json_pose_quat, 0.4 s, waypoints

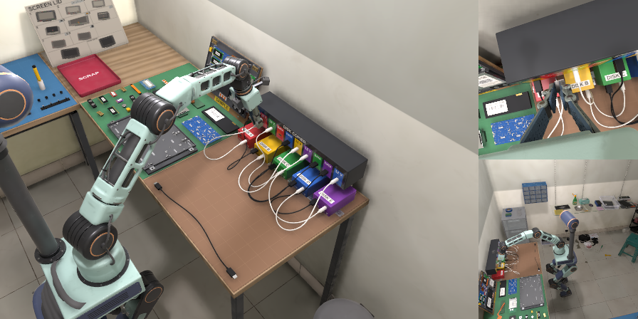R 726 165 129, 34 1 -94, 1 -100 -1, 10. Base. Camera -32 -771 1082, 42 59 -69, 80 -59 -1
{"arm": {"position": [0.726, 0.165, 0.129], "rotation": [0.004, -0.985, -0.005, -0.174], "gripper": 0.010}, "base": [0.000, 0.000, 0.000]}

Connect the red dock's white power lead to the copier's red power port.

{"arm": {"position": [0.744, 0.164, 0.129], "rotation": [0.004, -0.985, -0.005, -0.175], "gripper": 0.000}}
